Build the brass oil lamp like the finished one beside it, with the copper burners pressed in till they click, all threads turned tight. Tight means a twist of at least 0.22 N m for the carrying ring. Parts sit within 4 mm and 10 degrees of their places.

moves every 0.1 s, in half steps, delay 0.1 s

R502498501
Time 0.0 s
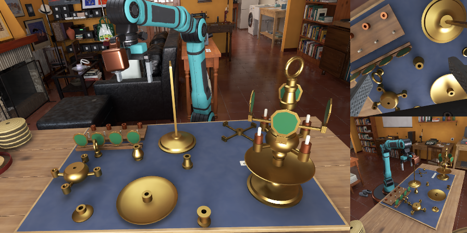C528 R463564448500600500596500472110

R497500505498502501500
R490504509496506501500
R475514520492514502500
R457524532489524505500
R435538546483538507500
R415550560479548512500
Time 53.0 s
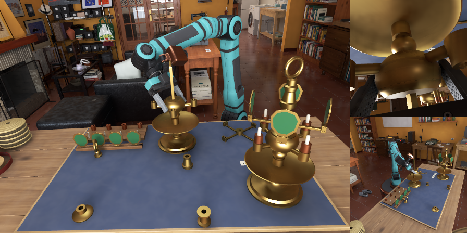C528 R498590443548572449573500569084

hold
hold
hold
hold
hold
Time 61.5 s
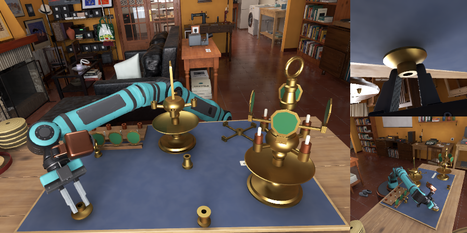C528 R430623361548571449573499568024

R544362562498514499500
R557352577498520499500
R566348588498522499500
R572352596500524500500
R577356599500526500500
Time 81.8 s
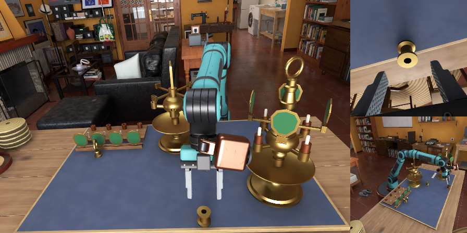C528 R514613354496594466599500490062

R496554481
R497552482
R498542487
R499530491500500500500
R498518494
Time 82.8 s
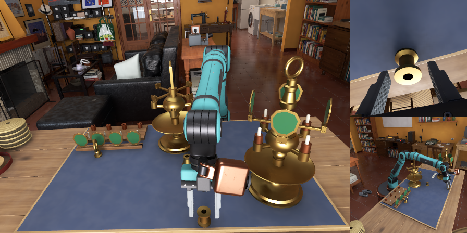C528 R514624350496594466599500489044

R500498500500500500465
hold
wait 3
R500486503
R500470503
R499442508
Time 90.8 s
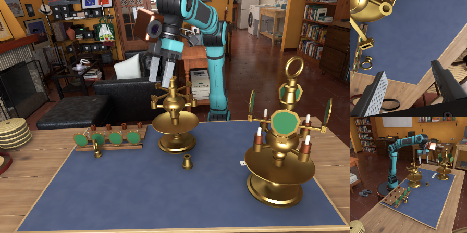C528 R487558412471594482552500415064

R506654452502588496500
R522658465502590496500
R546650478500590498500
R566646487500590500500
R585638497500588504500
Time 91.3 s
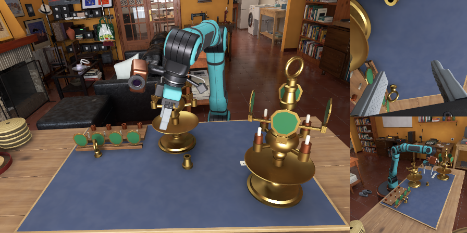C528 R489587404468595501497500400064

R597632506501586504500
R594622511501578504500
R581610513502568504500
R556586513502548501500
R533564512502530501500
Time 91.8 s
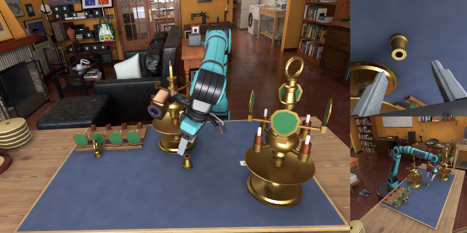C528 R506611404470594517448499414064

R516538509501516498500
hold
hold
hold
hold
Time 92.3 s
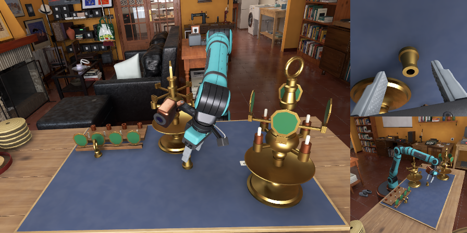C528 R509617405473594521440500420064

hold
R496504503
R493514506
R489534510
R485548513
R483556514
R483552514
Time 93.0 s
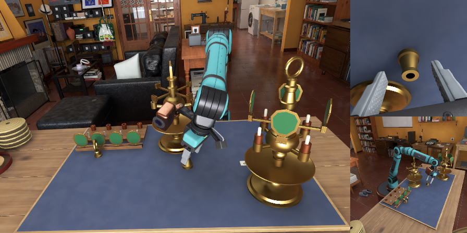C528 R507621406473594521440500420064

R485542513
R489532510
hold
R496510505
hold
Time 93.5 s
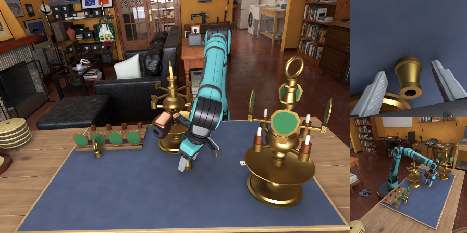C528 R505630408473594521440500420064

R499498502499500502460
R501498503499500502460
R502498501500500500460
R501498503500500500460
R499498502500500500490
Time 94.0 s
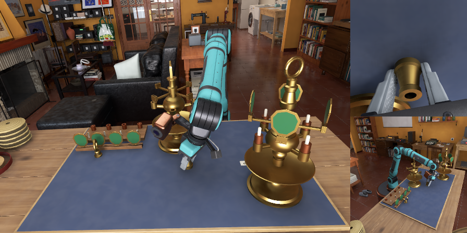C528 R505630408472594520440500420035

R499498502500500500490
R499496502500500500490
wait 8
R502484501
R502468501
R500438500500498500500
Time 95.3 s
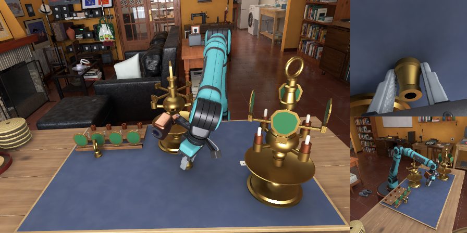C528 R504630408473594521440500420035

R499408502
R496372498501494503500
R494344495503490504500
R492324498503486504500
R488314505503484504500
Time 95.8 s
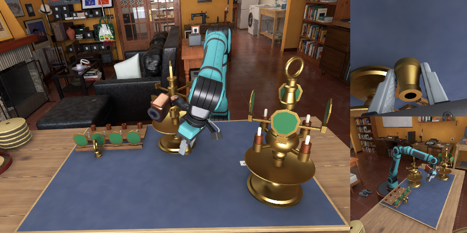C528 R504610407471594520443500418035

R487312520501482503500
R485310535499482502500
R485314547500482500500
R484316557500482500500
R483320566500480500500
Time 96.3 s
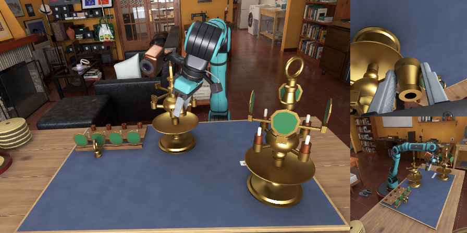C528 R501576412468593517453500412035

R484326577500478500500
R482334594498476499500
R480348607500472497500
R478382621500470497500
R481416626500468497500
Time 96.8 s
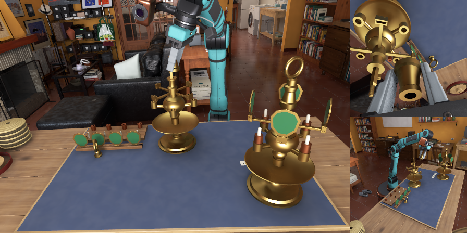C528 R498545427467594512467500406035

R485460613500472500500
R490494590500476500500
R494520556
R496530529
R498524514
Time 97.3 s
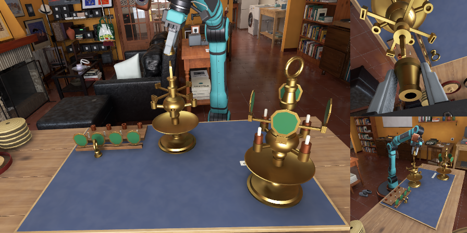C528 R495540445466594506482500402035

hold
hold
R502498503
hold
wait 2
R501504502499500498500
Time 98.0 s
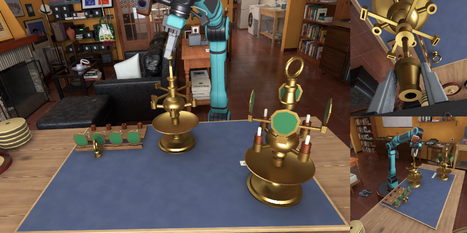C528 R495543445466594506483500402035

R501512502
R501524502
R501532502
R503536500
R501540502
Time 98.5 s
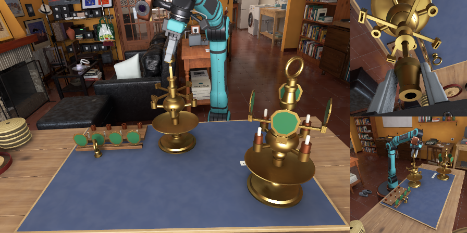C528 R495547445467594506483500402035

R501544502
R501546502
R502548503
R501548502
R501540502
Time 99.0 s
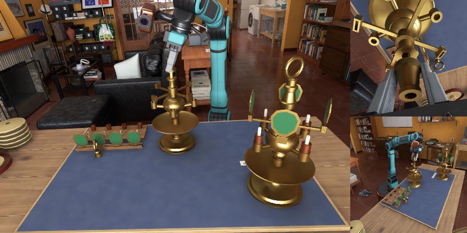C528 R495556445467594506483500402035

R501532502
hold
R501510502
hold
hold
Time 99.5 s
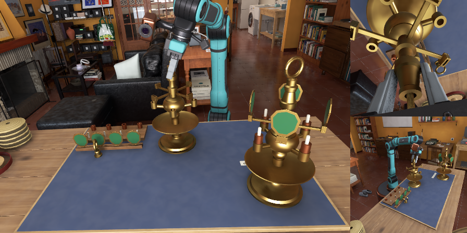C528 R495561445466594506483500402035

hold
R501500502500500500521
hold
hold
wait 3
E494501
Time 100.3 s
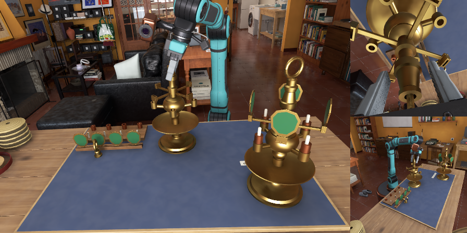C528 R495561445466594506483500402056

E475503
E445506
E411509
R500498503 E380512
E356514
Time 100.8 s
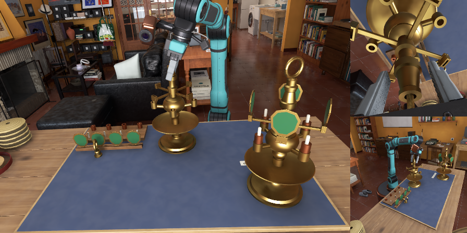C528 R495561445466594506483500402056

E340516
E335517
E340516
E356514
E382512
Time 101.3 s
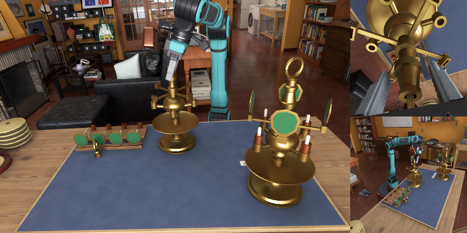C528 R495561445466594506483500402056

E415509
E450505
hold
hold
hold
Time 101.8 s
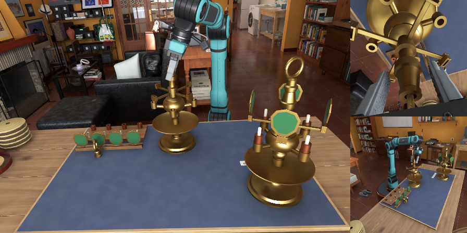C528 R495561445466594506483500402056

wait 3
R504486501
R510472500
R518448499
R524424500500498498500
R519408503499494496500
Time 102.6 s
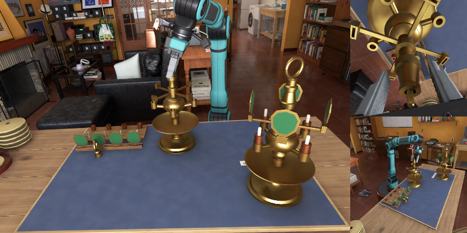C528 R496558445466594506483500402056

R505400507499488492500
R476418516498478488500
R449446524500468486500
R422496536500458482500
R406542546500454482500
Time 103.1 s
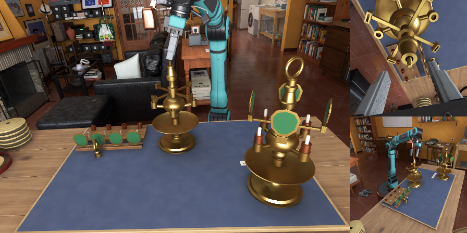C528 R496543446471596502492500400056

R400586555501450482500
R400614559503450484500
R404632561501452486500
R409642562502454486486
R412648561503458486500
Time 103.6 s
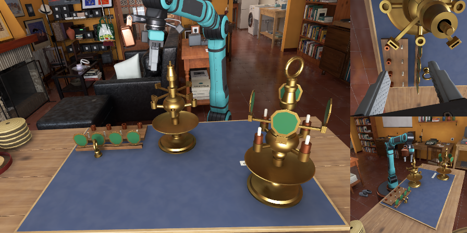C528 R478557455483598496523500403056

R416650565506460487500
R423652566507464486500
R431656566508468486500
R442660561507472486500
R453662554507478488500
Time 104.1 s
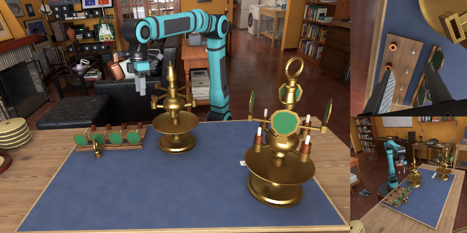C528 R462586466493600497547500412042

R467652541506484490500
R478636528
R489604517502494497500
R496572509
R501540506
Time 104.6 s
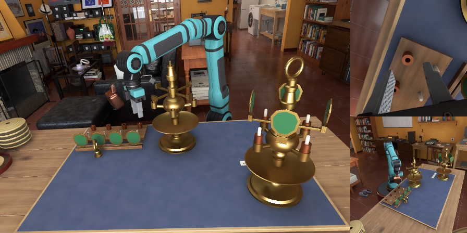C528 R455614474500600500556500417042

hold
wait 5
R503498499
hold
hold
R503508499
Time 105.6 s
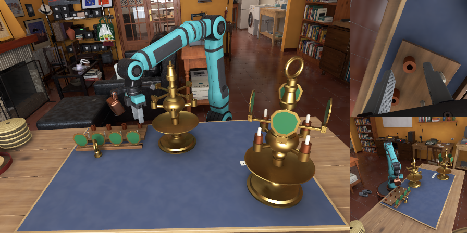C528 R455619474500600500557500418042

R503516499
R503530499
R503536499
R504536501
R504530501
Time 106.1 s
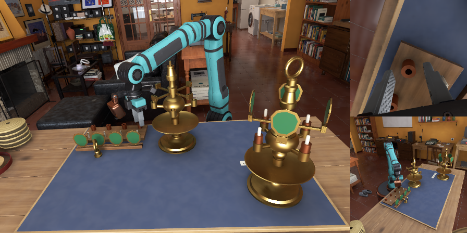C528 R455623474500600500557500418042

R503520499
hold
R502502501
R503498502500500500460
R503498502500500500460
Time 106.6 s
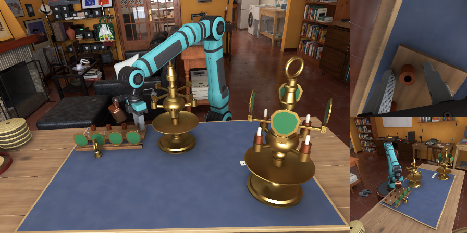C528 R455627473500600500557500418041

R503498502500500500468
R502498501
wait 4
R502486501
R502474501
R502452501
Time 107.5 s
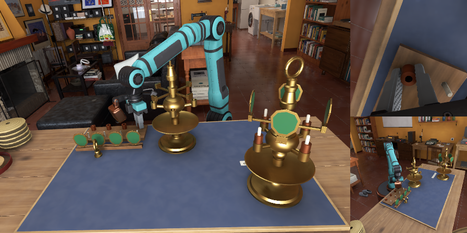C528 R455627474500600500557500418020

R503432499
R505406493
R507382486500498500500
R512360465501494498500
R520348446501488498500
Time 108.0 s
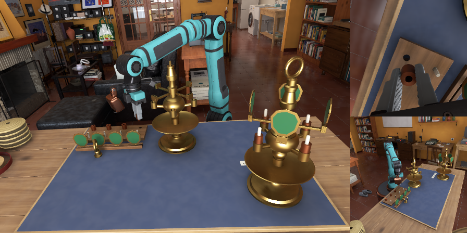C528 R455612472500600500557500418020

R537348426501486498500
R557352415501484498500
R574358408501486498500
R587366406500486500500
R597374404500486500500
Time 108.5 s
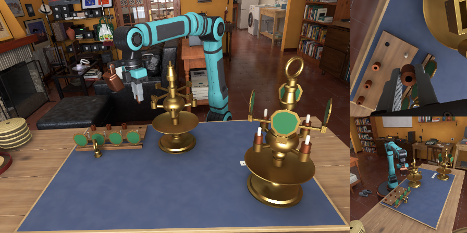C528 R463585458501600501564500423020

R605384401500486500500
R612404396500484500500
R618428391499484499500
R616470392497482500500
R608512399497482500500
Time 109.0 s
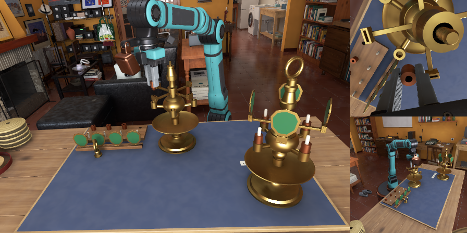C528 R482566439500600501571500430020

R586550422
R560572447500490500500
R534570472
R516558488
R507534496
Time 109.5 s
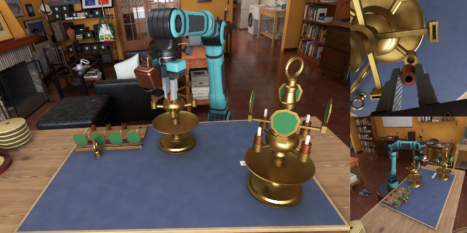C528 R495574427500600501576500435020

R503518500
hold
hold
hold
hold
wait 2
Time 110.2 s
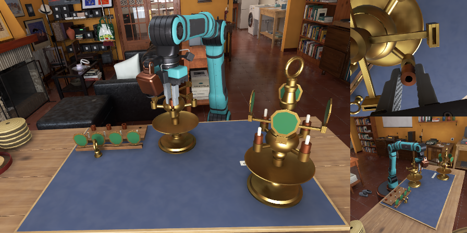C528 R496579426500600500577500436020

R500498503
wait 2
R500502503498500501500
R501506502
R501510502
R501510502498500501500
R501512502
R501514502
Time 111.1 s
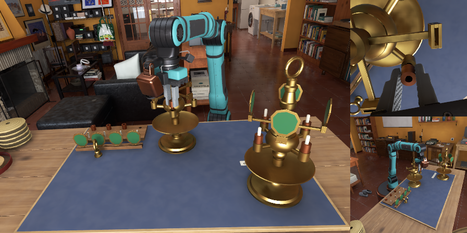C528 R496580426500600500577500436020

R501514502
R501514502
hold
hold
hold
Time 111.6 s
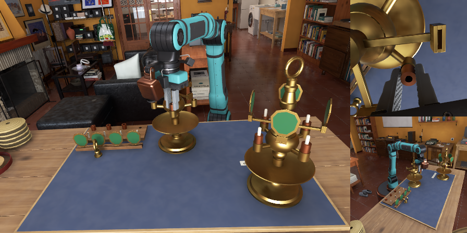C528 R496583426499600500577500436020

R501506502
R501510502
R501514502
R500518503
R500522503
R500524503
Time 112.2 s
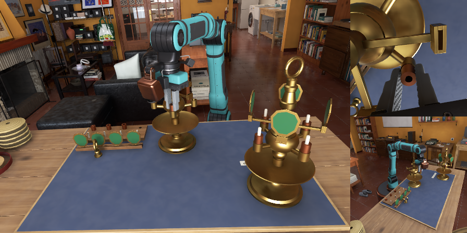C528 R496584426499600499577500436020

hold
hold
R500516503
R500506503
R500500503
R500494503
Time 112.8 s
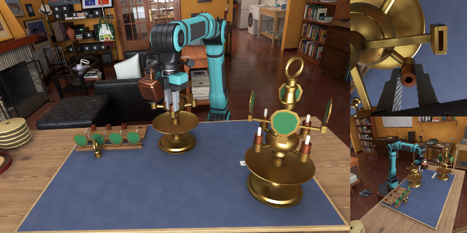C528 R496584426499600499576500436020

R501492504
hold
R503492503500500500500
hold
hold
R501494502500500500514
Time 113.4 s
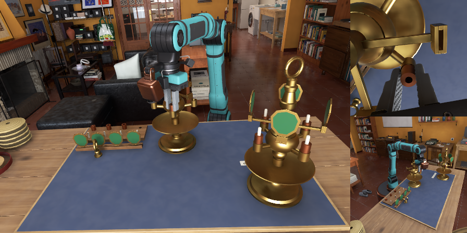C528 R496584426499600499576500436020

hold
hold
hold
hold
hold
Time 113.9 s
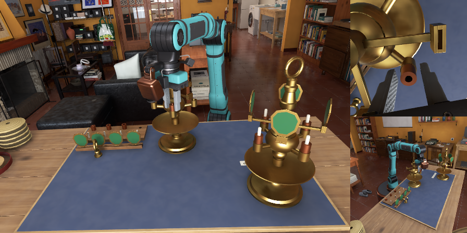C528 R496584426499600499576500436034

R503486503
R501470504
R498440504500498500500
R491414508500494500508
R471398522500484500500
R445396538500470500500
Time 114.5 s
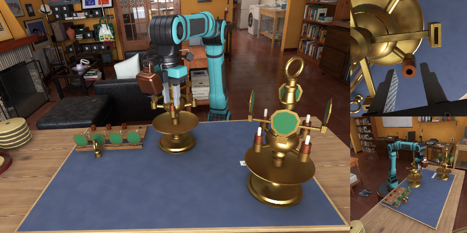C528 R495577426499600499577500436040

R409416562500450500500
R381444581502434499500
R363484594502422499500
R359518602502416499500
R367556604501412502500
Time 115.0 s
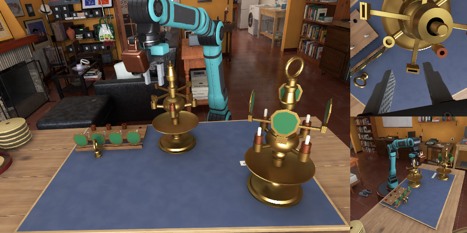C528 R479563437500600499593499462042

R380584603501412502500
R391608599500414502500
R401622595502416502500
R408632593502418502500
R414638589502418500500
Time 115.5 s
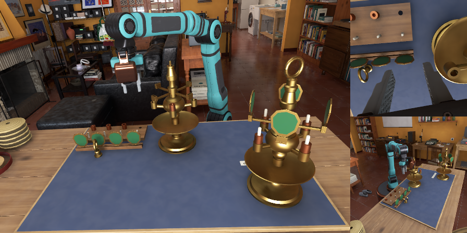C528 R456578455501600499599500517042

R420644583502418501500
R426646576502422501500
R440638566500432500500
R454622554499446502500
R470594537499462502500
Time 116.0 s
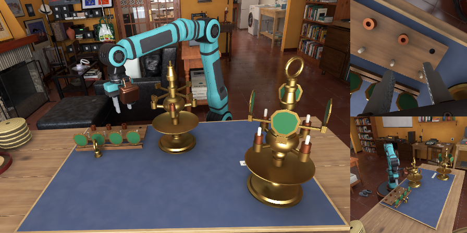C528 R441605470501600500578499563042

R484568523
R494538511
R498518504
R501506501
hold
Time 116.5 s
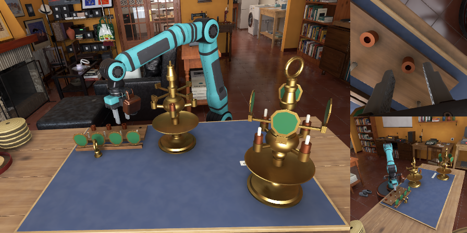C528 R437619475500600500566500575042

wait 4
R503496500
hold
hold
R503506500
R503516500500498500500
R504530499
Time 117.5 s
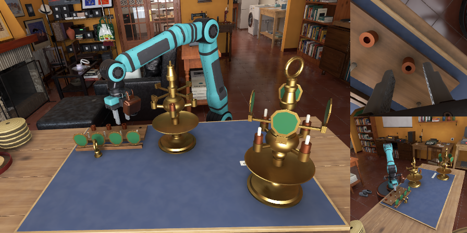C528 R437620474500600500566500575042

R504538499
R503536500
R503530500501500502500
hold
R503508500
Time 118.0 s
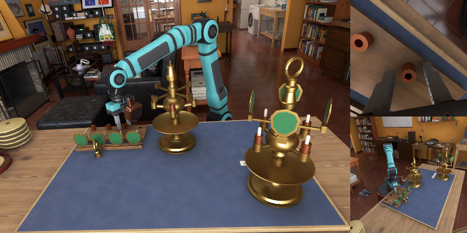C528 R437626474500600500566500576042

hold
R501498502500500500460
R501498502500500500460
R501496502500500500460
R501496502500500500479
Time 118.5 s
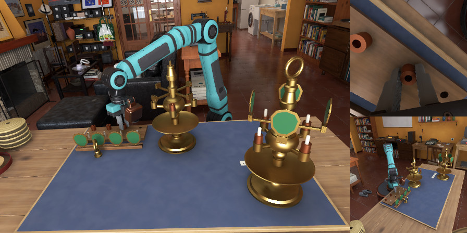C528 R437627474500600501566500575020

hold
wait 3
R503486500
R503474500
R503454500
R504436502
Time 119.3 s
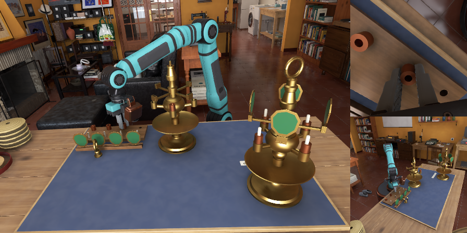C528 R437625474500600501566500575020

R510410505
R517384507499500498500
R534360515497500497500
R552346521496500495500
R578346525495500494500
